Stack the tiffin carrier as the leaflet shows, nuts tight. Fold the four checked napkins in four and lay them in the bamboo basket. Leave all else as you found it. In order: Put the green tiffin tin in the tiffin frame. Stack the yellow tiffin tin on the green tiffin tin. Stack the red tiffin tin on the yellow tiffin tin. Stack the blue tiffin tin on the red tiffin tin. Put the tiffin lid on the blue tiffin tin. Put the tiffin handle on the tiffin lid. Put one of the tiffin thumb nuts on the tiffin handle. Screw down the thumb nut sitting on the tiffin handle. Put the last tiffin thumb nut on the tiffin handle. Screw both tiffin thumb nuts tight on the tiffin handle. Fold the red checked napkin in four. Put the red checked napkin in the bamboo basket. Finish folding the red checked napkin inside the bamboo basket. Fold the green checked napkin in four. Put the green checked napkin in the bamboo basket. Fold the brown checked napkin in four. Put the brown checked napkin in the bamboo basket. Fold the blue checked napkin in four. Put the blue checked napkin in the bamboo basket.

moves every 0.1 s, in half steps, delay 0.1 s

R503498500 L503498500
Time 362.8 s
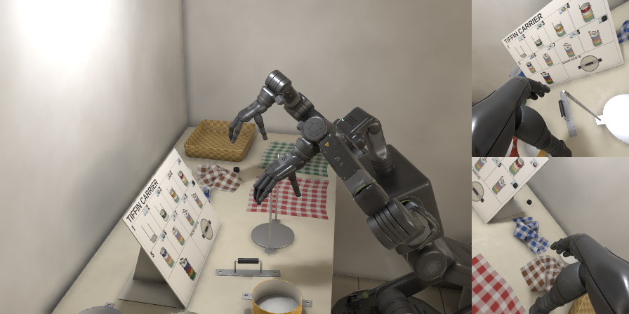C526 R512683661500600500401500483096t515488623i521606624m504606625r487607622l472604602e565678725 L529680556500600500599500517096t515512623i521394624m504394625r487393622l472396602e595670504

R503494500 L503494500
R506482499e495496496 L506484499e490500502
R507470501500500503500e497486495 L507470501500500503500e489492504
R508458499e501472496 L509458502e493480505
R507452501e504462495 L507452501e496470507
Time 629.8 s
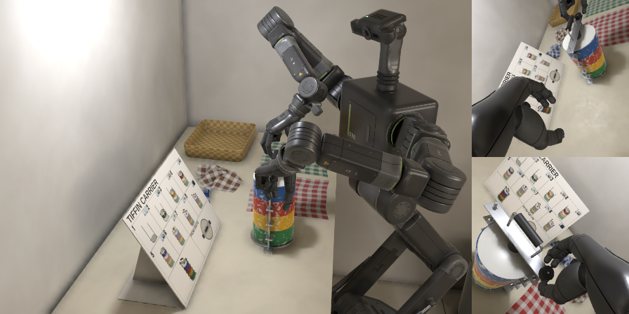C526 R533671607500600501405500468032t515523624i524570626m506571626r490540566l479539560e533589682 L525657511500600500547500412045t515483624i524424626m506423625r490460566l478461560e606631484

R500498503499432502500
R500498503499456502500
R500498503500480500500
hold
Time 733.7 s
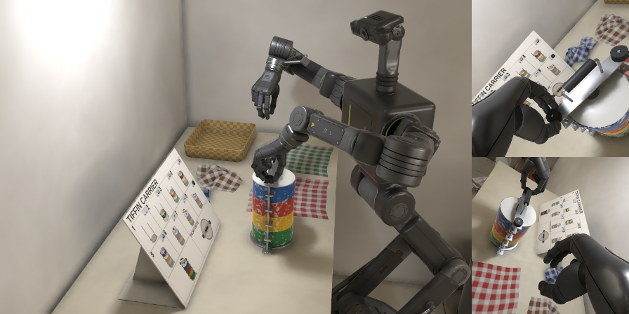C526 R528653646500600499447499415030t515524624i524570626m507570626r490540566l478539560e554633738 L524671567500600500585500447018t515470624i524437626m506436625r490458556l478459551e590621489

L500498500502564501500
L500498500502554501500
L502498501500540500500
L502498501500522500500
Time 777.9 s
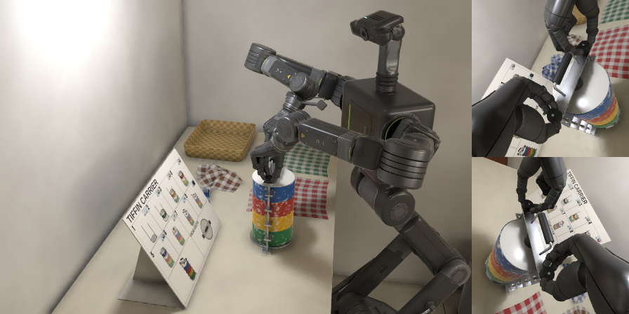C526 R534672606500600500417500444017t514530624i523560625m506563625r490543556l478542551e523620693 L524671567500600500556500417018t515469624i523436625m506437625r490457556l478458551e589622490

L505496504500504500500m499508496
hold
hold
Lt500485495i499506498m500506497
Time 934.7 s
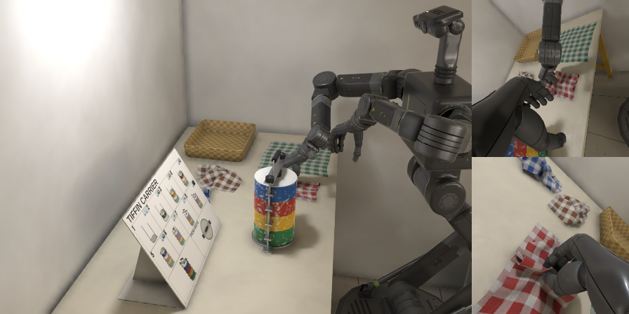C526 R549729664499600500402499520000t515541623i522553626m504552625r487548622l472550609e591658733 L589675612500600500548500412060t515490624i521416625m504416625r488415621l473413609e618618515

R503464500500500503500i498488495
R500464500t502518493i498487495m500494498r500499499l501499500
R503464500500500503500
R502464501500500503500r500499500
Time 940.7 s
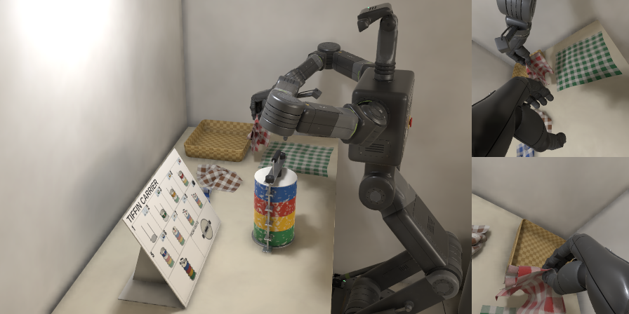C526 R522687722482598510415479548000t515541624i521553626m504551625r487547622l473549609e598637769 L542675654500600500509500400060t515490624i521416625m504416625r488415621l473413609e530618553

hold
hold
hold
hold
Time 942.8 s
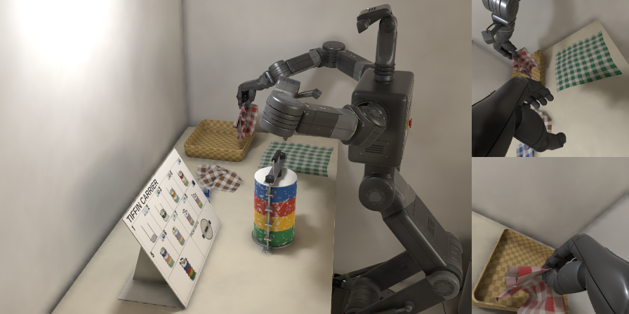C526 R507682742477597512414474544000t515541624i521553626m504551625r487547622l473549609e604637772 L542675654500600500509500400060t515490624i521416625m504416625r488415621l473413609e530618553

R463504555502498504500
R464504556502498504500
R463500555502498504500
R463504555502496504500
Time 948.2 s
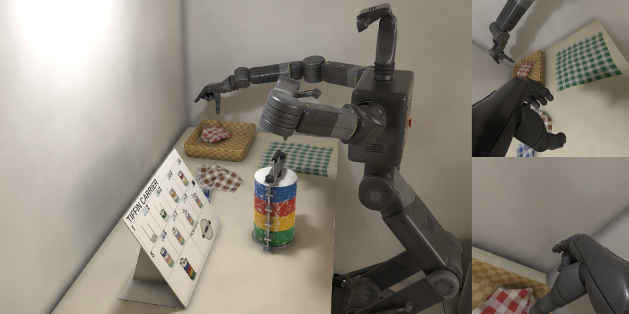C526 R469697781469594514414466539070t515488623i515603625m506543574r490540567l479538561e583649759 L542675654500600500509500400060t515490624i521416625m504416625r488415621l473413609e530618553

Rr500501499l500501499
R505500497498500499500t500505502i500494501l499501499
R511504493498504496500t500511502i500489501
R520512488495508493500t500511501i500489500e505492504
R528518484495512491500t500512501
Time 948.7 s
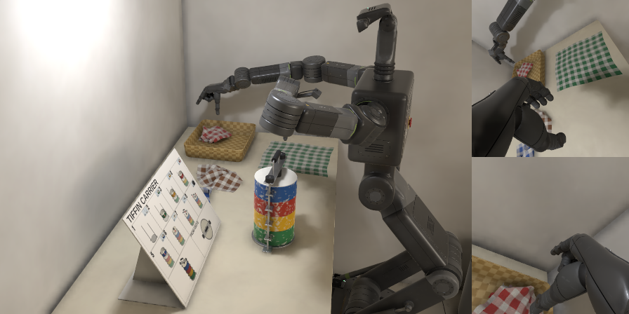C526 R470699780471595513415468541056t515496625i515591627m506543574r490540566l478539560e583648759 L542675654500600500509500400060t515490624i521416625m504416625r488415621l473413609e530618553

R534520481493512489500t500507499i500494499
R535522479493512486500t500506499i500490500
R535520479493514486500t500508499i500488500
R534520481492514488500t500510500i500495500
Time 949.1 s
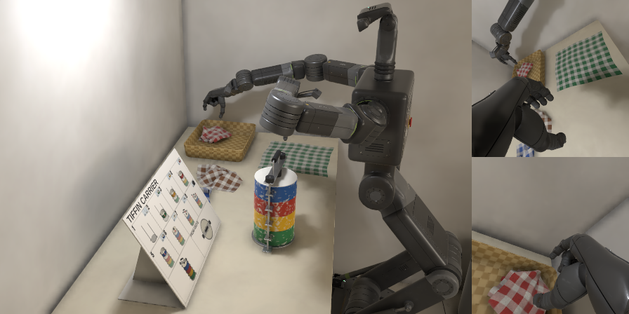C526 R477703776480597511416477550041t515506625i515581626m506543574r490540566l478539560e585648761 L542675654500600500509500400060t515490624i521416625m504416625r488415621l473413609e530618553

R535522479492514488500t500510500i500496500
R535522479490514487500t500502500i500496500r500500499l501500499
R535522479491514485500t500507499i500488498m500500498r500500498l501501498
R535522482493512486500t500501500i500499500m500501500r500499500l501500500
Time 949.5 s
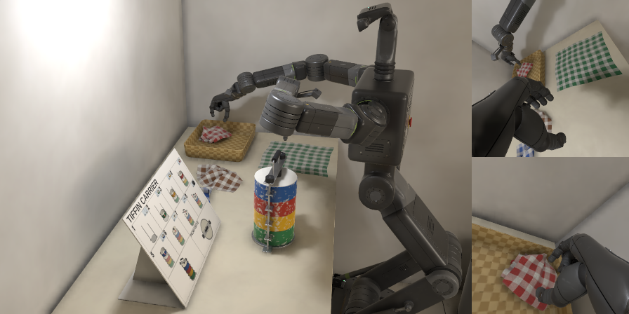C526 R484708772489599507420487559030t515514624i515574625m506543574r490540565l479539559e587648762 L542675654500600500509500400060t515490624i521416625m504416625r488415621l473413609e530618553

R531520484493510489500t500504500i500498500m500501500r500500501
R524516486495510491500t500501500i500506501m500500501r500500501
R516508490t500501500
hold
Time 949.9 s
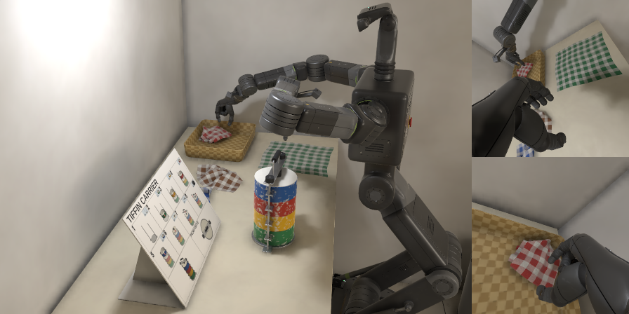C526 R489712769495600504423494564027t515517624i515576625m506544574r490540566l479539560e587649762 L542675654500600500509500400060t515490624i521416625m504416625r488415621l473413609e530618553

hold
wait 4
R500496497
hold
hold
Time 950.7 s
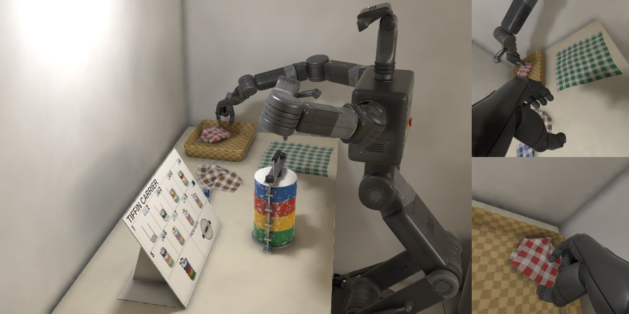C526 R489712769496600504423494564028t515517624i515577626m506544574r490540566l479539560e587649762 L542675654500600500509500400060t515490624i521416625m504416625r488415621l473413609e530618553

hold
R502506501498502499500e495496496
R500514500498504499500
R497524500498506499500
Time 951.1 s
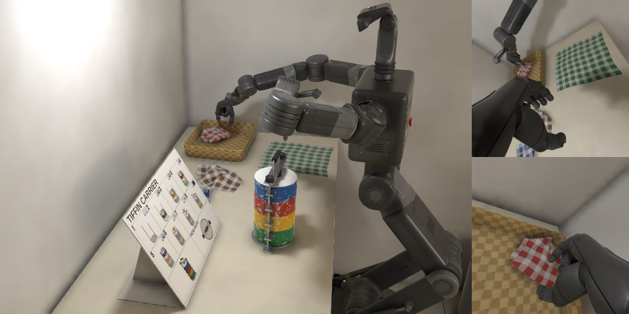C526 R489713769496600503424495565028t515517624i515577626m506544574r490540566l479539560e586649762 L542675654500600500509500400060t515490624i521416625m504416625r488415621l473413609e530618553

R497530500498508499500
R497534500498510499500
R498532499498510499500
R500534500498508499500
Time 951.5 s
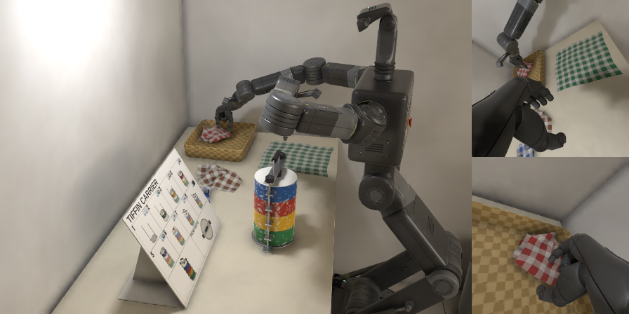C526 R488720769497600502428497569028t515517624i515577626m506544574r490540566l479539560e584652759 L542675654500600500509500400060t515490624i521416625m504416625r488415621l473413609e530618553

R500534500498508499500
R502534501
R501534498
R501526498500500500500
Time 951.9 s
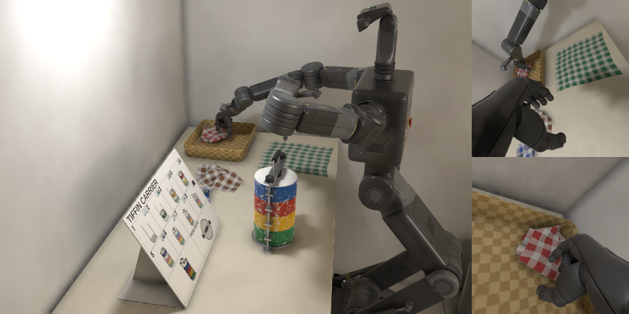C526 R488727769498600502431498572028t515517624i515577626m506544574r490540566l479539560e582656757 L542675654500600500509500400060t515490624i521416625m504416625r488415621l473413609e530618553

R501518498
R503510500
R503506500
R502506501
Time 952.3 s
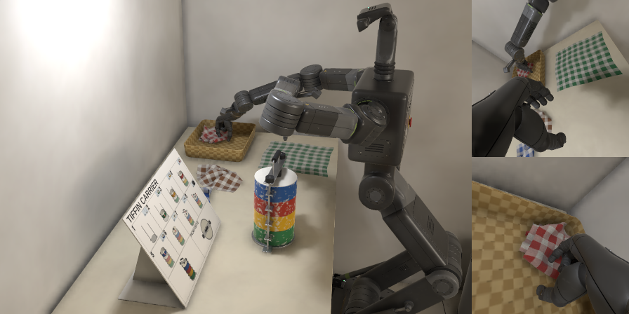C526 R488730769498600501431498572028t515517624i515577626m506544574r490540566l479539560e582658756 L542675654500600500509500400060t515490624i521416625m504416625r488415621l473413609e530618553

R500508500
R501510498
R501508498
R501506498
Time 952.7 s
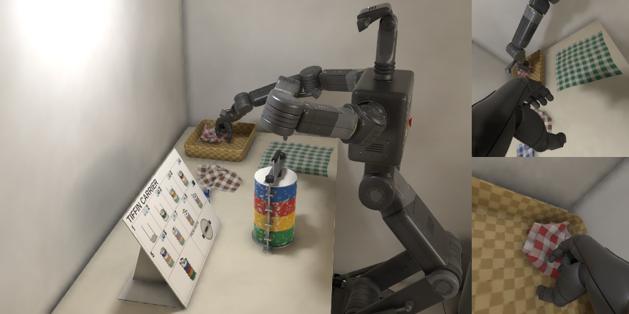C526 R488732770498600502431498572028t515517624i515577626m506544574r490540566l479539560e581659755 L542675654500600500509500400060t515490624i521416625m504416625r488415621l473413609e530618553

R503504500
R503502500
hold
Ri499499500
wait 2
Rt500505500i500495500
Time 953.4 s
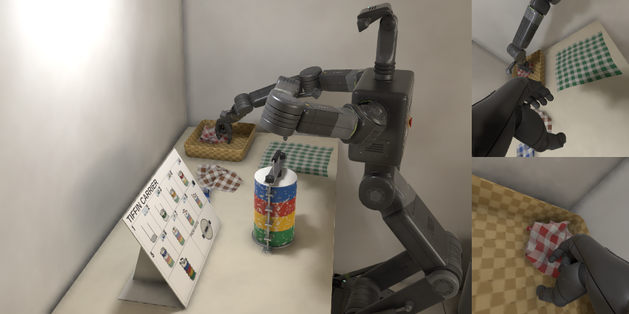C526 R487732769498600502431497572028t515517624i515577625m506544574r490540566l479539560e581660755 L542675654500600500509500400060t515490624i521416625m504416625r488415621l473413609e530618553

hold
Rt500505500i501494500
Rt500504500i501494500
Rt500504500i500494500
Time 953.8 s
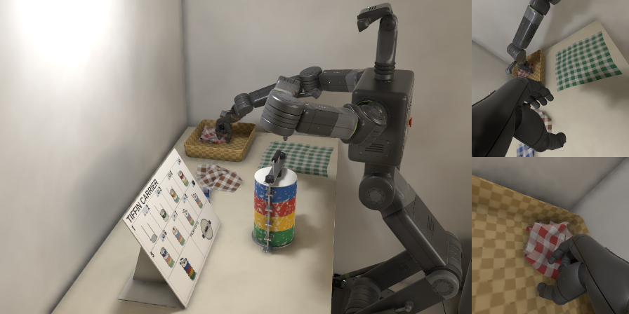C526 R487732770498600502431497572021t515522624i515573626m506543574r490540566l479539560e581660755 L542675654500600500509500400060t515490624i521416625m504416625r488415621l473413609e530618553

Rt500504500i500494500
Rt500501499i500497499
Rt500506499i501492499m500500499r500500498l500500498
Rt499500500i500497500m500500501r500500499l500500499
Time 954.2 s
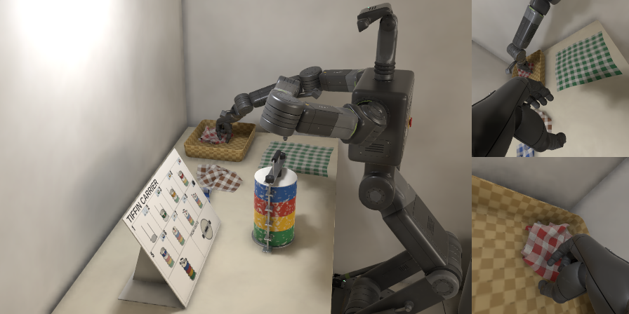C526 R487732770498600502431497572015t515526624i515568625m506543574r490540566l479539560e581660755 L542675654500600500509500400060t515490624i521416625m504416625r488415621l473413609e530618553

Rt500504499i501494499m500500499
Rt500499501i500501500m500500501r500500501l500500501
hold
Ri499502501
hold
Ri499502501
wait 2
Rt500506500i500495500
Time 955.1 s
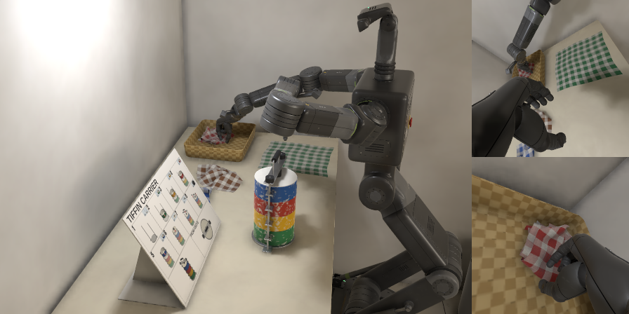C526 R487732769498600502431497572013t515527625i515566626m506543574r490540566l479539560e581660755 L542675654500600500509500400060t515490624i521416625m504416625r488415621l473413609e530618553

hold
Rt500506500i501494500
Rt500506500i501493500
Rt500505500i501493500
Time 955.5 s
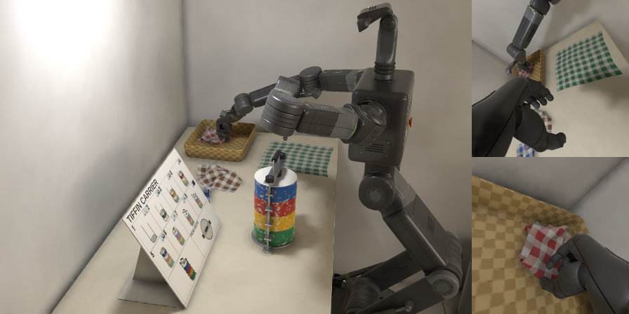C526 R487732770498600502431497572004t515533625i516561626m506543574r490540566l479539560e581660755 L542675654500600500509500400060t515490624i521416625m504416625r488415621l473413609e530618553

Rt500505500i501493500
Rt500506499i501492499
Rt500506500i501492499
Rt500505500i501493499
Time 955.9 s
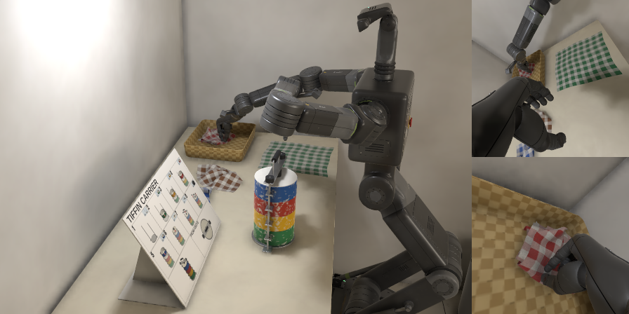C526 R487732770498600502431497572000t515540624i516553626m506543574r490540566l479539560e581660755 L542675654500600500509500400060t515490624i521416625m504416625r488415621l473413609e530618553

Rt500505500i501494498
Rt500506499
Rt500506499i500498499
Rt501512496i502489496m500500499r500500499l500500499
Rt502520493i503481492m500500497r500500497l501500497
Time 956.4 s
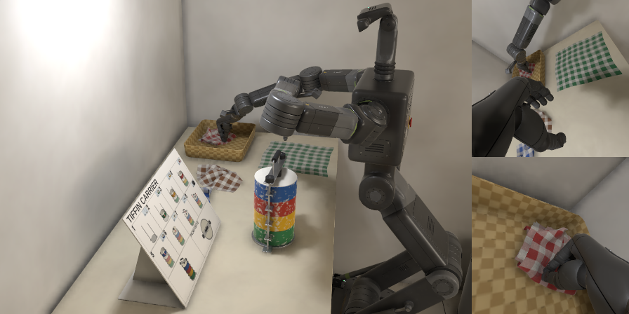C526 R487732769498600501431498572000t515541626i517550625m506543574r490540565l479539559e581660755 L542675654500600500509500400060t515490624i521416625m504416625r488415621l473413609e530618553

Rt503526489i505476488
Rm500500497r500500497
Rm500500497r500500497l501500497
Rt504525490m500500497
Rm500500497r500500497
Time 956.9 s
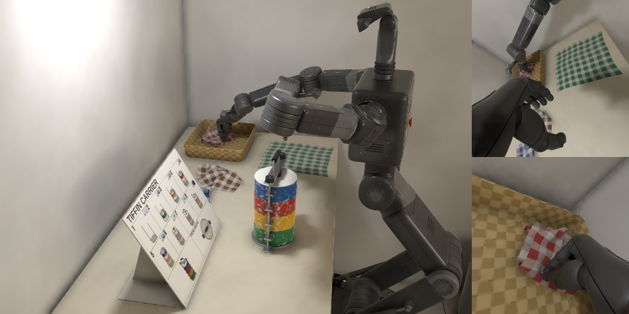C526 R487732769498600501431498572000t513542625i517550625m506543569r490540561l479539555e581660755 L542675654500600500509500400060t515490624i521416625m504416625r488415621l473413609e530618553

Rm500500497r500500497l500500498
Rm500500497l500500498
Rt504524490i504477489
R504500501t503512495i502488495m500500501r500500501l500500501
R506498499t502489500i499512501m500500505r500500504l500500503
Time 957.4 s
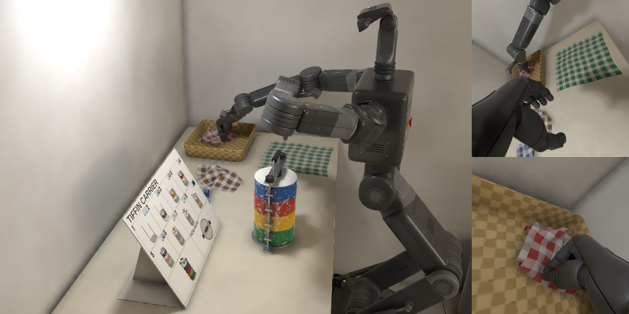C526 R488732769498600501431498572000t513543625i517551626m506543566r491540559l479539553e581660755 L542675654500600500509500400060t515490624i521416625m504416625r488415621l473413609e530618553

R506494499502500501500t502474500i498525501m500499507l499501505
R505492497t502472500i499529500m500500506r499502505l500500505e503488505
R505488497503500503500t500477499i499528498m500500502r499501504
R504488495t500491499i500512498m500501502
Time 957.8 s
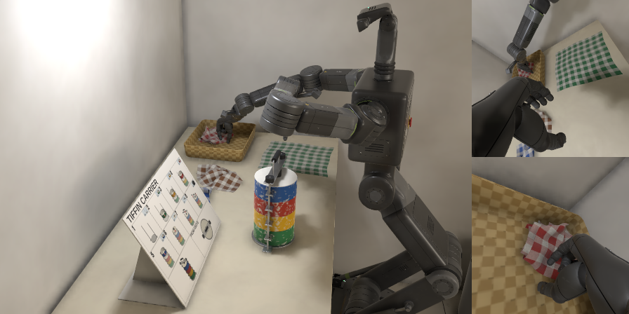C526 R488731769497600502431496572029t515516625i515579626m506543573r490541564l478539559e582658756 L542675654500600500509500400060t515490624i521416625m504416625r488415621l473413609e530618553

R505488497503500503500i500502500
R504488498i500496501r500500501
R504488498503500503500l500500501
R501490498
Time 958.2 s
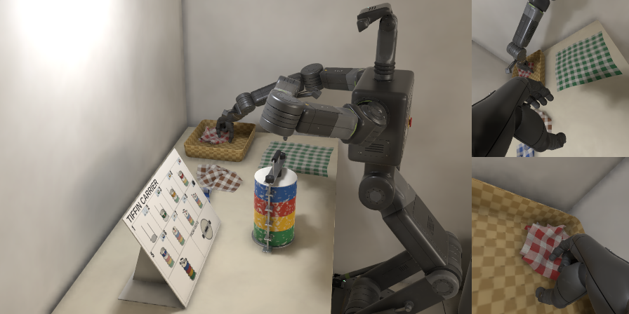C526 R489730769496600504431494572033t515514624i515580625m506544574r490540566l478539559e583657757 L542675654500600500509500400060t515490624i521416625m504416625r488415621l473413609e530618553

R501490498503500503500
R503490500
R504488498503500503500
R504488498502500504500
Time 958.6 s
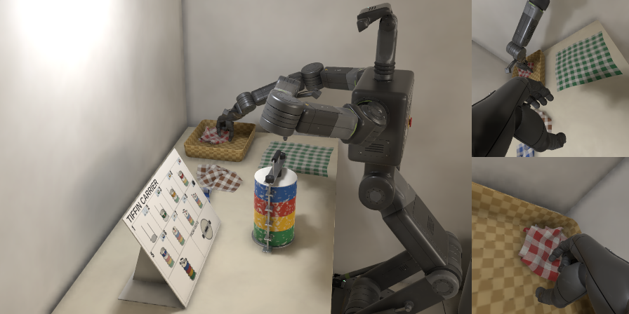C526 R489728768495600506431492572033t515514624i515579625m506544574r490540566l478539560e583656758 L542675654500600500509500400060t515490624i521416625m504416625r488415621l473413609e530618553

R501490498
R502494501502500501500
R501496498
hold
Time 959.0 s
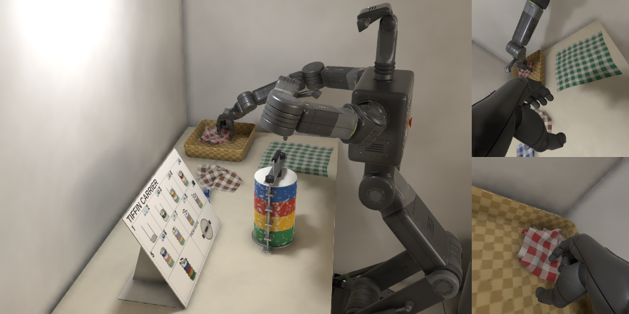C526 R489727768493600507431490572033t515514624i515579625m506544574r490540566l478539560e584656759 L542675654500600500509500400060t515490624i521416625m504416625r488415621l473413609e530618553

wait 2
R502500501
R502502504
R502506504
R502508504
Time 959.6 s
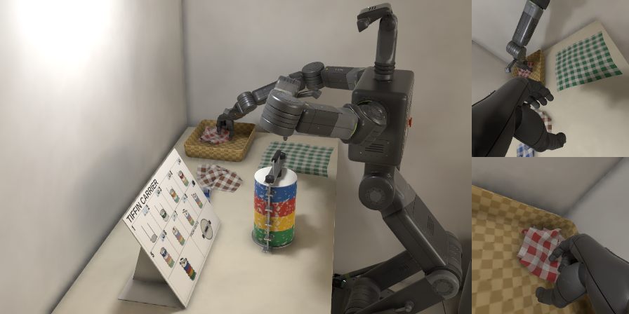C526 R489728769493600507431490572033t515514624i515579625m506544574r490540566l478539560e584656759 L542675654500600500509500400060t515490624i521416625m504416625r488415621l473413609e530618553

R503510503
R503510503
R502508501
R502508501
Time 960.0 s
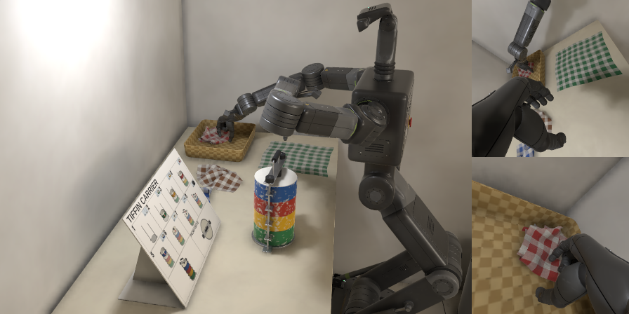C526 R489730769494600507431491572033t515514624i515579625m506544574r490540566l478539560e584658758 L542675654500600500509500400060t515490624i521416625m504416625r488415621l473413609e530618553

R500510500
R501510498
R501508498
R503504500
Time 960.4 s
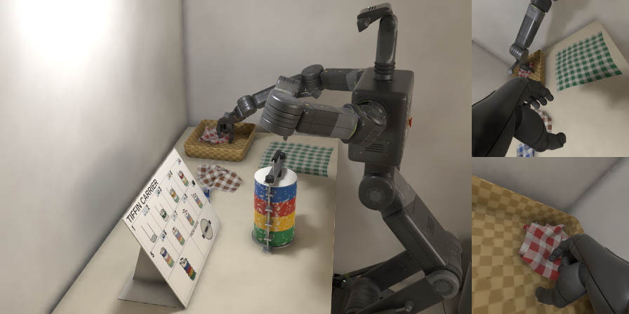C526 R489732770493600507431490572033t515514624i515579625m506544574r490540566l478539560e583659758 L542675654500600500509500400060t515490624i521416625m504416625r488415621l473413609e530618553

hold
Rt500501500
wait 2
R503504500t500502500i500497500
Rt500508500i500492500
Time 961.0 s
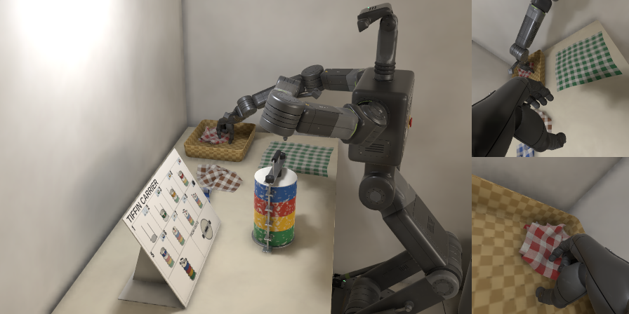C526 R489732769493600507431491572032t515514624i515579625m506544574r490540566l478539560e583659757 L542675654500600500509500400060t515490624i521416625m504416625r488415621l473413609e530618553

Rt500502500i500498500
Rt500507499i500495499m500500498r500500499l501500499
Rt501512498i501491498m500500497r500500497l501500497
Rt501512499m500500497
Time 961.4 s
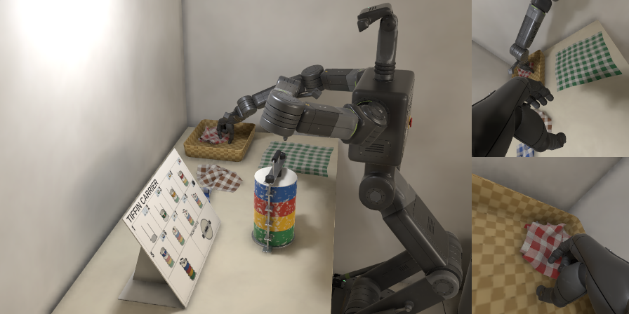C526 R489732769494600506431491572026t515518624i515573625m506544573r490540566l479539560e583659757 L542675654500600500509500400060t515490624i521416625m504416625r488415621l473413609e530618553

Ri501493499m500500497r500500497
Rt500506500i500495500m500500497r500500497l501501497
Rt500505500i500496500m500500497
Rt500506499i500495499m500500497r500500497
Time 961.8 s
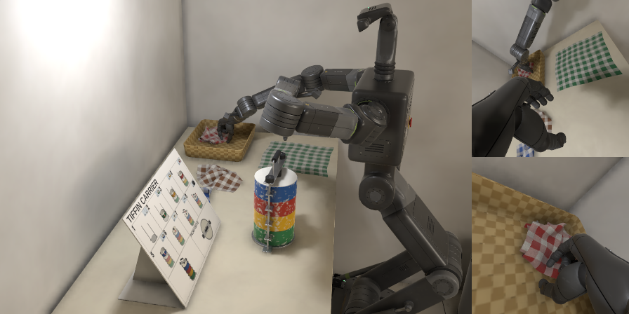C526 R489732769493600507431491572010t516528623i516564624m507544569r490540562l479540556e583659757 L542675654500600500509500400060t515490624i521416625m504416625r488415621l473413609e530618553

Rt499495501i499506501m500500502r500500502l500500502
Rt499492502i499507502
Rt499490502r500500503
Rt499491502m500500502r500500502l500500502
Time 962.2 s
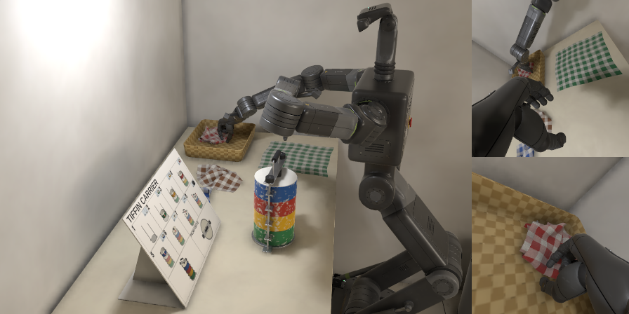C526 R489732770493600507431490572012t516529624i515568625m507544570r490540563l479540557e583659757 L542675654500600500509500400060t515490624i521416625m504416625r488415621l473413609e530618553

Rt499491501m500500502r500500502
Rr500500502l500500502
Rt500504501i500494500m500500503r500500502l500499502
Rt500504500
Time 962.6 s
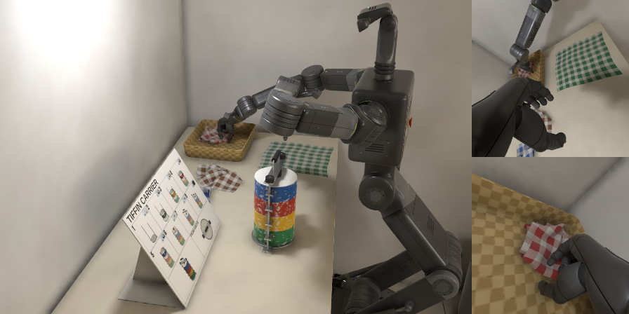C526 R489732770493600507431490572016t515525624i515568626m507544573r490540565l478539559e583659757 L542675654500600500509500400060t515490624i521416625m504416625r488415621l473413609e530618553

Rt500505500i500494500
Ri500497499
Rt501507498i501494498m500500499r500500499l501500499
Rt501512497i501491497m500500497r500500497l501500497
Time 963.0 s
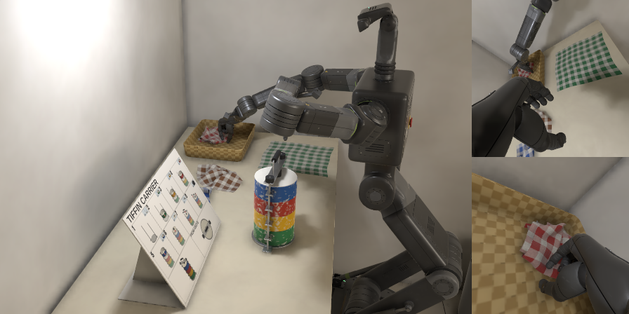C526 R489732769494600507431491572009t515529624i516561625m507544574r490540566l478539560e583659757 L542675654500600500509500400060t515490624i521416625m504416625r488415621l473413609e530618553

Ri501492498
Rm500500497r500500497l501500497
Rm500500497r500500497l501501497
Rt500502500i500498500m500500497r500500497
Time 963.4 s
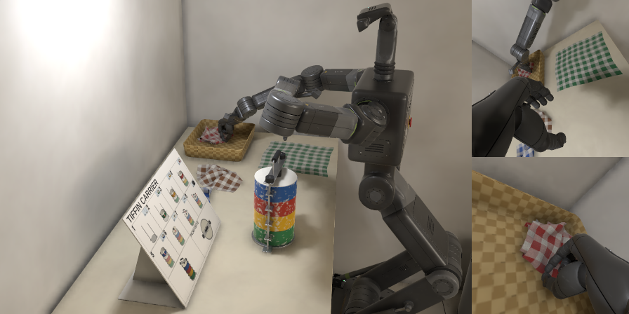C526 R489733770494600507431491572000t516539622i517554623m507544570r490540562l479539556e583659757 L542675654500600500509500400060t515490624i521416625m504416625r488415621l473413609e530618553

Rt500502500m500500497r500500497l500500498
Rt499493503i499508503m499500502r500501504l500500504
Rt499493502i499508502
Rt499493502l500500504
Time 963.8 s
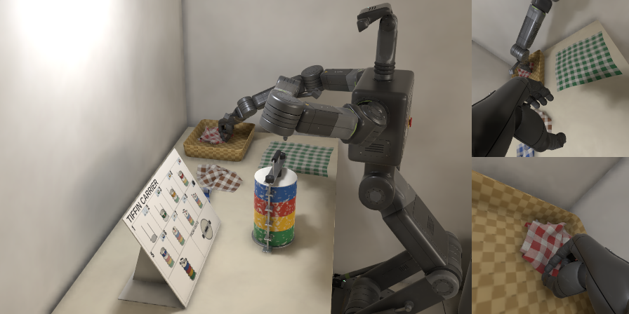C526 R489733770493600507431490572000t515537623i516558625m506544571r490541564l479539558e583659757 L542675654500600500509500400060t515490624i521416625m504416625r488415621l473413609e530618553

Rt499494501m500500502r500500502l500500502
Rt500500501i500498500m500500503
Rt500503501i500496501
hold
Rt500504500i500495500
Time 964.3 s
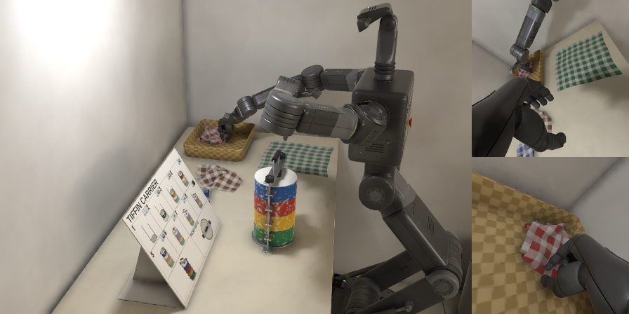C526 R489732769493600507431490572000t515536625i516558626m506544574r490541566l479539560e583659758 L542675654500600500509500400060t515490624i521416625m504416625r488415621l473413609e530618553

Rt500506500i501493499
Ri501493499
Rt500505500
Rt500506500i501495499
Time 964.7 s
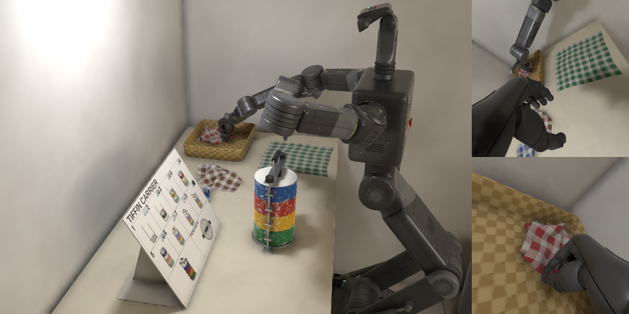C526 R489732769493600507431491572000t515540625i516552626m506544574r490541566l479539560e583659757 L542675654500600500509500400060t515490624i521416625m504416625r488415621l473413609e530618553

Rt500507499i501495498
Rt500505499i500496499
Rt501513496i502488496m500500499r500500499l500500499
Rt502520493i504480492m500500497r500500497l500500497
